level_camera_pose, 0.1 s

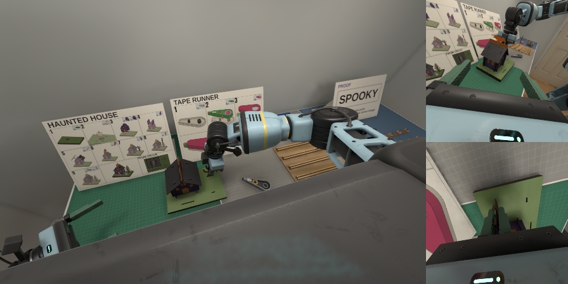R -9 563 324, -12 99 -3, 26 0 -97, 9. L -302 463 110, 72 14 68, 69 1 -73, 109. Base. Camera 623, 0 76 65, 100 0 0
R498641331488599497526500403009 L425616277572514568569501427109 B500500500

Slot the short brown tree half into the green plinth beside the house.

R498639331488599497526500403013 L424616277
